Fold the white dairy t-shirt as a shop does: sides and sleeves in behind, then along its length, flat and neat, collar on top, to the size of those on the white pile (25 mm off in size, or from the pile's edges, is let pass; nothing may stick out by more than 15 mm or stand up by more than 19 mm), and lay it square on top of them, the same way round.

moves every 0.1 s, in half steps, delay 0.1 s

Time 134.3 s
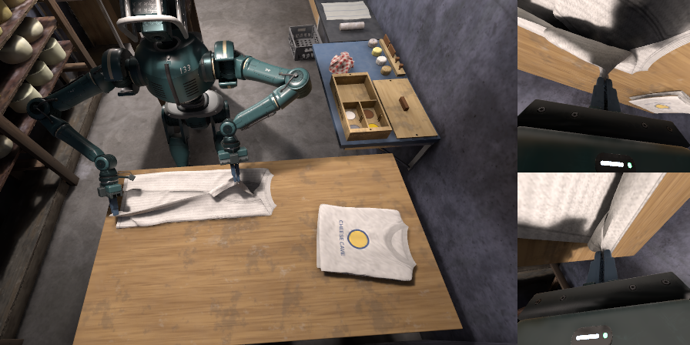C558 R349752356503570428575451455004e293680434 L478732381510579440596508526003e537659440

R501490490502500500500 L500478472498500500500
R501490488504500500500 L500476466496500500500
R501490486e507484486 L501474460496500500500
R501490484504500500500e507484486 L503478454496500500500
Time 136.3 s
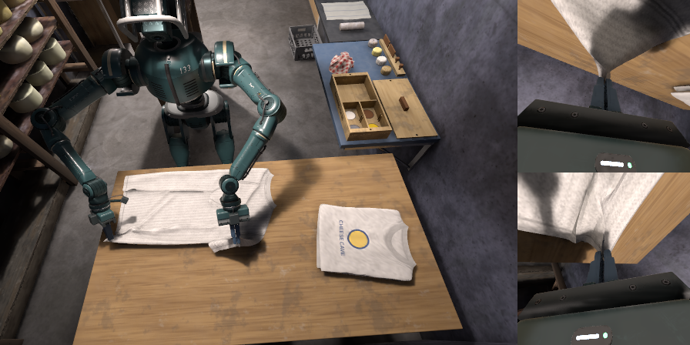C558 R350754330502580440575459448004e308678416 L481737317510569428596511524003e512668415

R501514480 L501542452496500500500
R501512484502500500500 L501538458496500500500
R499512486502500500500 L501534462496500500500
R501512488502500500500 L500530468
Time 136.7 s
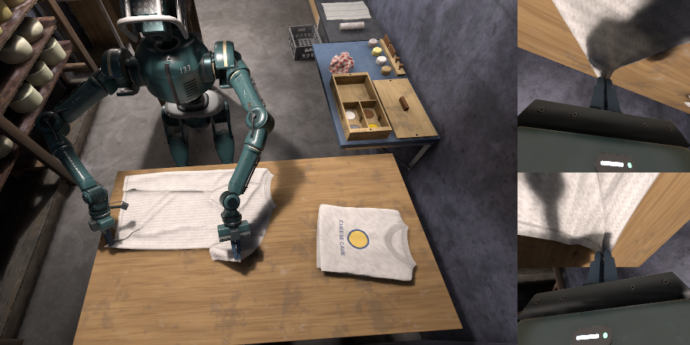C558 R350757326502582442575460447004e312679413 L481745306510567426596511524003e501677410

R501510490502500500500 L502526474
L501514486498500500500
R500500498
hold
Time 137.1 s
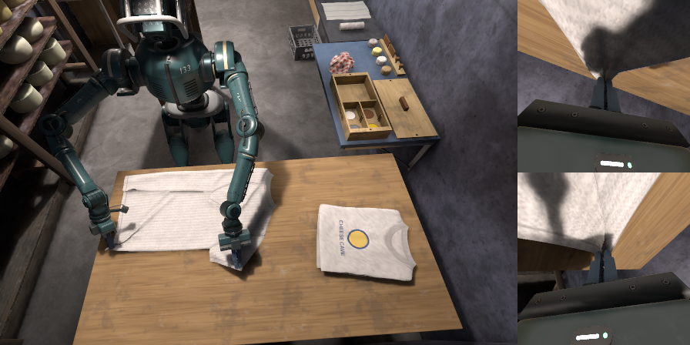C558 R350759324502582443575461447004e314680411 L481750301510566425596512524003e493684408

hold
hold
hold
R500496504 L499492510498500502500
R499494508498500500500 L499486520
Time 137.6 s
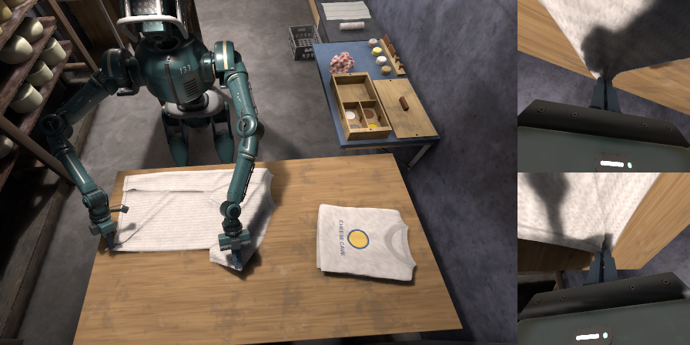C558 R350759324502582443575461447004e315680411 L481750301510565425596512523003e493684408

R499490510 L500482526496500500500
R499492510498500500500 L500482528496500500500
R499490512496500500500 L500478532496500500500
R499490514496500500500 L500472536496500500500e541468515
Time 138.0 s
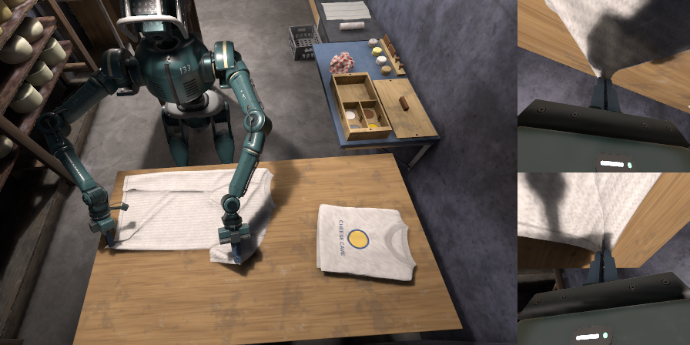C558 R350758325502581442575460447004e312679413 L481747306510563423596513523003e501679410

R499488516496500500500 L497468540494500500500
R499488516494500500500 L497470540494500500500
R499488516494500500500 L497468540496500502500
R499488516496500500500 L499468540496500502500
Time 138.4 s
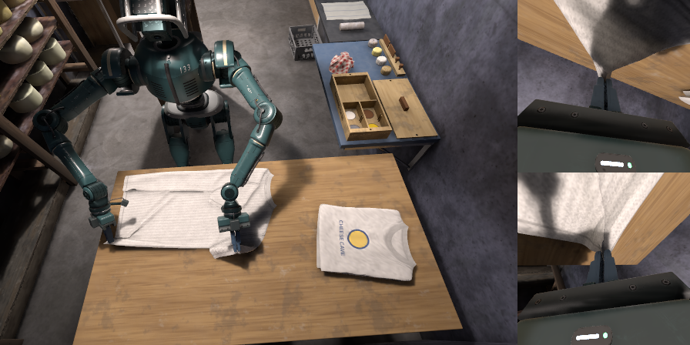C558 R350755329503579439575458449004e309678416 L481741315511560421596513523003e511673414

R499488516496500500500 L499468540494500500500
R499488516496500500500 L499470540494500500500
R499490518496500500500 L499468540494500500500
R499488516494500500500 L499468540496500500500
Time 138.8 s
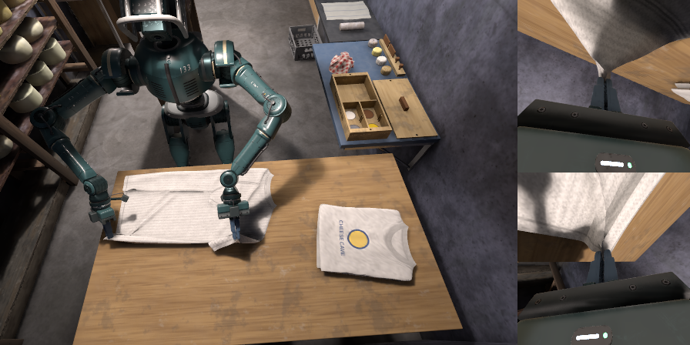C558 R350752332503577436575456450004e305678419 L481734324510557418596514522002e519670419

R499488516494500500500 L497470540496500500500
R499488516496500500500 L497470540494500500500
R499490516496500502500 L499470540494500500500
R499488516496500502500 L499468538496500500500
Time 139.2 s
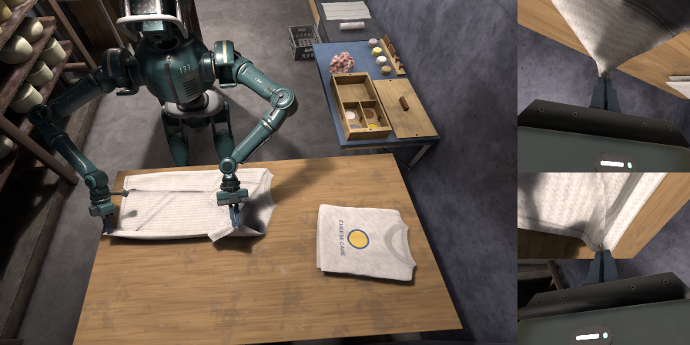C558 R350750336503575433575454452004e302678422 L480727333511554416596515522002e525667425

R499490516496500500500 L500472536
R499492516496500500500 L500476536e517482519
R499494516496500500500e491496511 L500478536e515482519
R499492516496500500500e491492509 L500482536
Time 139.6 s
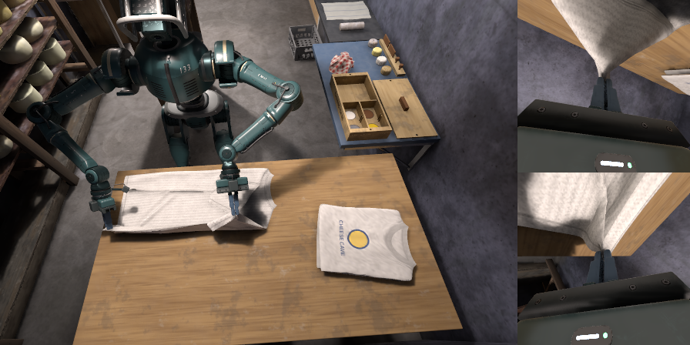C558 R350748340503572431575453454004e300678425 L480721341511552415596515521002e530664429

R499498516494500500500 L499492538
R499506516 L499506540504500500500
R501510514498500500500 L497524540508500501500
R501512514 L499536542512500501500
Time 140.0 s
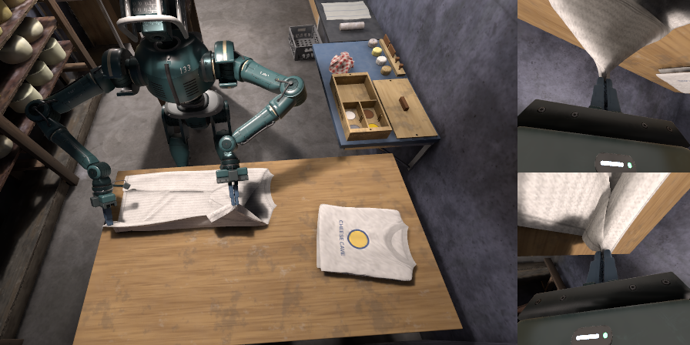C558 R349747343503570429575451455004e298677427 L480719349510553416596515522002e533663433

R499514514 L499542542512500501500
R499514516 L497542544512500501500
R499516516 L499542542512500501500
R499514514 L499542542514500501500
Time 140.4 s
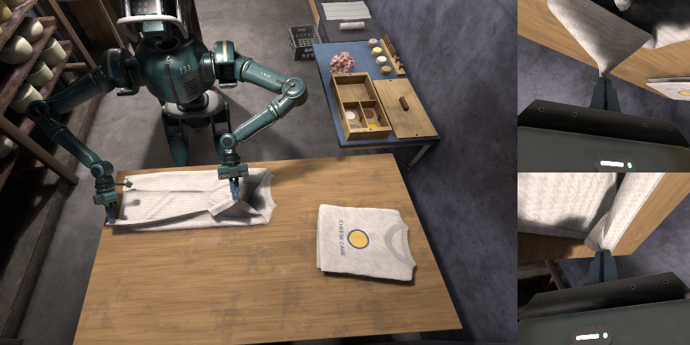C558 R350750346503570428575451455004e297679429 L479727359510560421596514523002e535665435

R499514514 L499542544514500501500e504506504
R499514516 L497540544512500499500e500508500
R499516516 L497540542512500499500e500512500
R499514516 L497542542512500501500e500512500
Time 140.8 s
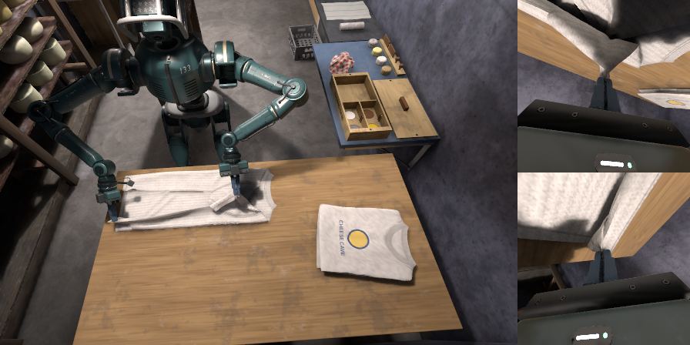C558 R349753350503570428575451455004e296680430 L479736368510568427596511524002e535667436

R499514516 L499544542514500501500
R499514514 L499540542512500501500
R501514512e495522514 L500532534512500501500
R501508510e492536524 L500524524510500501500
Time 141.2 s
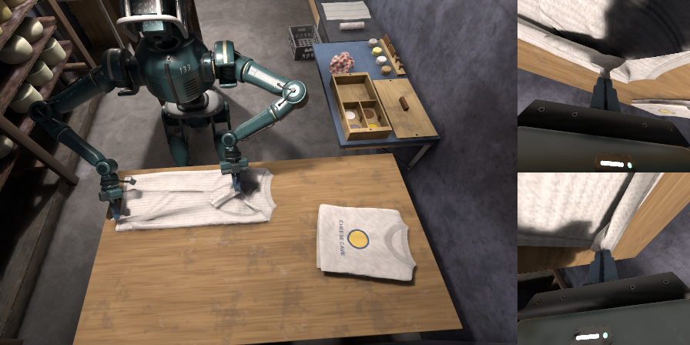C558 R349756353503570428575451455004e295682431 L478746378510574434596509525002e536670436

R501508508500500498500e492544530 L498522522510500501500
R499506508e496546530 L499518520508500501500
R496504506e499530520 L499510512
L500504504502500500500
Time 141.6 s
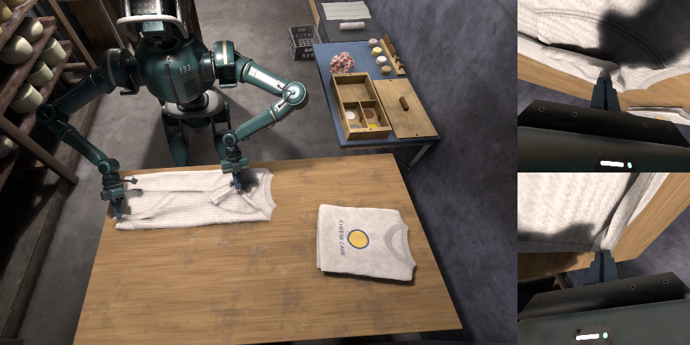C558 R349758355503570428575451455004e294691437 L478750382510579439596508526002e536672436

R500500498
hold
hold
hold
